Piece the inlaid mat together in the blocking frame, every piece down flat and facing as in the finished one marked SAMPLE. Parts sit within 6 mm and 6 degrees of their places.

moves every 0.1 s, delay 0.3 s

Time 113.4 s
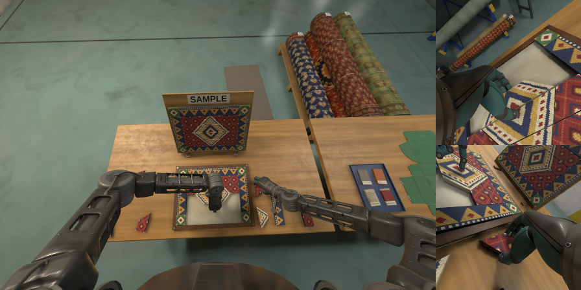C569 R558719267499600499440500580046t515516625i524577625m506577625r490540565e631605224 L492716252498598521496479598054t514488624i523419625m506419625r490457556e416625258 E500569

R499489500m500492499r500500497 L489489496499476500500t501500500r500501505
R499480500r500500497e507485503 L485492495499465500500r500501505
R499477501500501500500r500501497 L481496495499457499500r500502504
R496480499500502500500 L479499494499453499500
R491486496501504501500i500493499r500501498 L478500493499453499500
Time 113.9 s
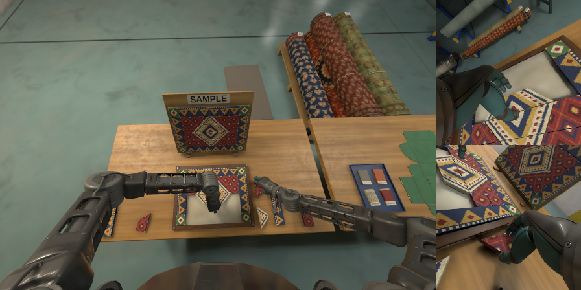C568 R558715267499600499440500580045t515517625i523576626m506576626r490540560e633602224 L487708250491598519464479591055t515489624i523419625m506418625r490459563e405623254 E500569

R487491494502506501500 L478500493499453498500
R485496493502507501500r500501498 L478501494499454498500
R482499492502508502500 L477501494500455498500
R481500492502508502500 L478500494500456498500
R482500491503508501500 L477500493500457498500
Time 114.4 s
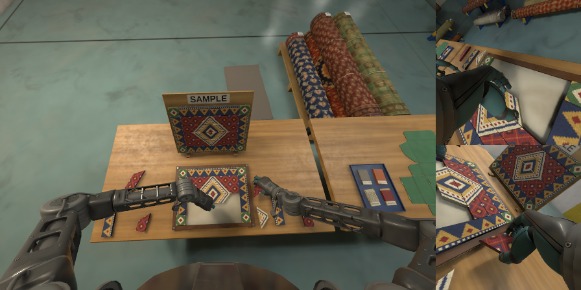C568 R552708265498600501448498585045t515517625i524576626m506576626r490542557e634600223 L475708246482598504405482525055t515489624i523419625m506418625r490460566e384621235 E500569

R482500492503508501500 L477500493500459499500
R482500492503508501500 L477500493501460499500
R481500492503508501500 L477501493501460499500
R481500492503509501500 L477501493501461499500
R482500492503509501500e487518500 L477501493502462499500
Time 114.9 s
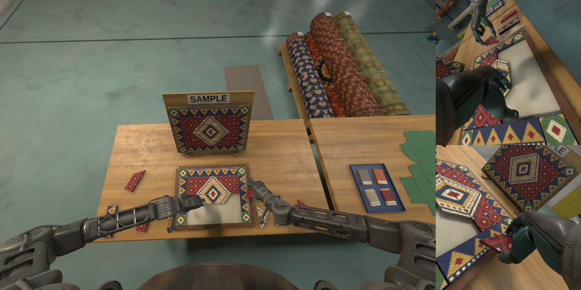C568 R543708261496600507461492592045t515517625i524576626m506576626r490542556e630609221 L463708242487599492414485452055t515489624i523418625m506418625r490460566e372616212 E500569

R482500492503508501500 L477501493502463500500e498493467
R482500492503508500500 L476501492502465500500
R481500491502508500500 L476501493502466500500
R481500491502508501500 L476501491501467500500
R482500492503508501500 L477500492501467500500
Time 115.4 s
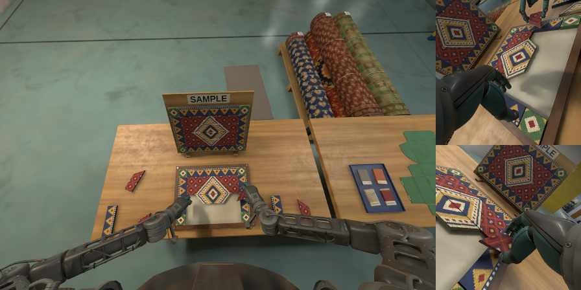C568 R533708257496599512476487596045t515517625i524576626m506576626r490542556e623619220 L451708238496599489461488408055t515489624i523418625m506418625r490460566e370612193 E500569

R482501492503509500500 L477500492502468500500
R482502492503508500500 L477501492502470501500e505499482
R484503493503507500500 L477501491501472501500e505499485
R488505495502506500500 L478500493501473501500e505500485
R491505497501504500500t502516497i499492499r500501500 L478500492501473501500e505499485
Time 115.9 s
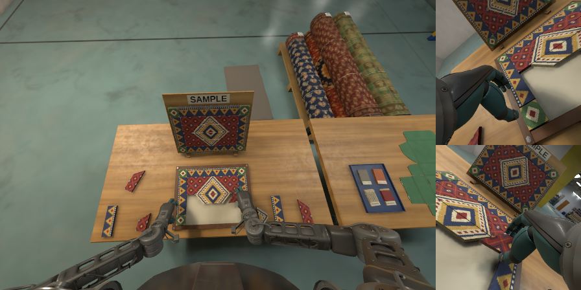C569 R524708253497599517490483598045t515517625i524576626m506576626r490542556e613629217 L440708234501600491512491401055t515489624i523418625m506418625r490460566e372610181 E500569

R495505497501502500500 L478500491501474501500e505499487
R498503499 L478500491501476501500
L478501492501477502500
L478500492501478502500
L478500492501479501500
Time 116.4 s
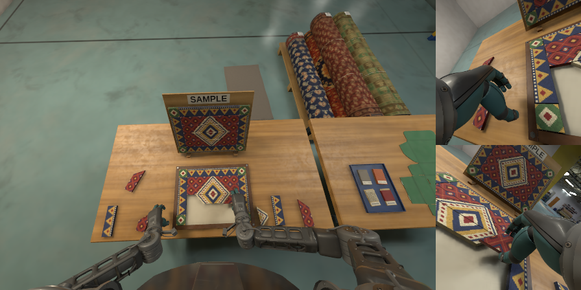C569 R520710251498598519496480598045t516517624i524576626m506576626r490543556e608634215 L427708230504600495560493420055t515489624i523418625m506418625r490460566e374609174 E500569

L477500492501481501500
L477500492501482502500
L478500492501482502500e501497495
L479500492500483502500
L478500493500485502500
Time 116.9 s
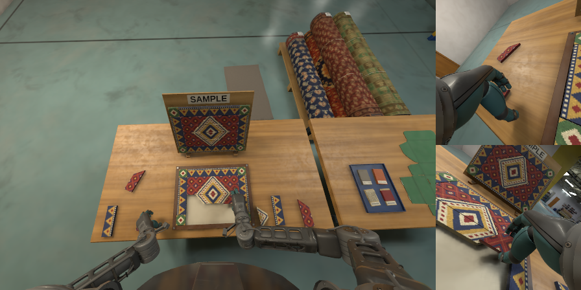C568 R520710251498598519496480598045t516517624i524576626m506576626r490543556e608634215 L415708226503600498585496447055t515489624i523418625m506418625r490460566e375607169 E500569

L478500493501486502500
L478501492501487502500
L478503492500488501500
L481505494500490501500
L485507495500492501500e500500500
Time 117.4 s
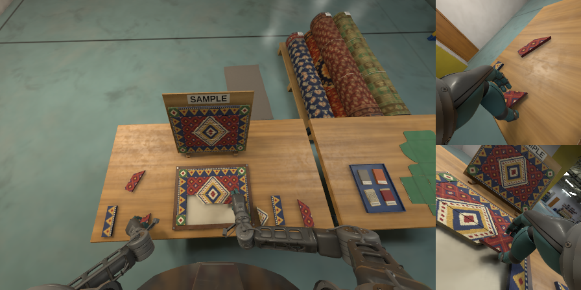C569 R520710251498598519496480598045t516517624i524576626m506576626r490543556e608634215 L404708222501600500596499472055t515489624i523418625m506418625r490460566e375605166 E500569

L491510496500495501500
L494510498
L497507499
L499503500
hold
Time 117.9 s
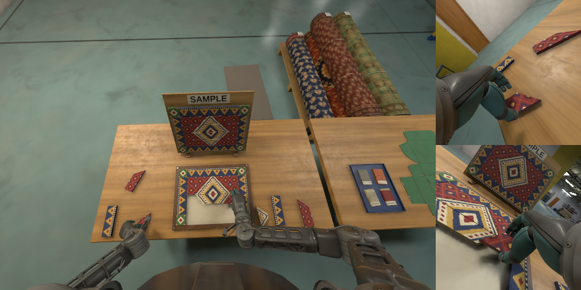C568 R520710251498598519496480598045t516517624i524576626m506576626r490543556e608634215 L398712220500600500598500482055t515489624i523418625m506418625r490460566e376605165 E500569

L500500500500499500500
hold
hold
R500503500 L502507500
R500507499 L503513501
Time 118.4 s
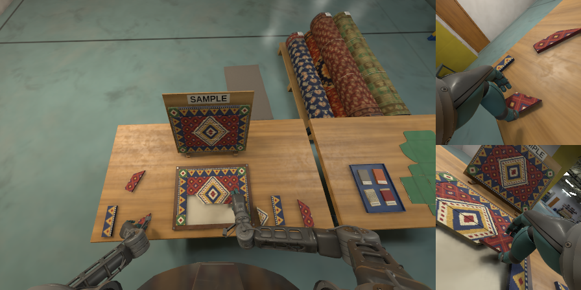C568 R520710251498598519496480598045t516517624i524576626m506576626r490543556e608634215 L397713220500600500598500482055t515489624i523418625m506418625r490460566e376605165 E500569

R501510498 L502514501
R500510499 L500511501
R499508500t500515498 L500507500
R500506501 L500503500500501500500
R501504503e499499505 L500501500
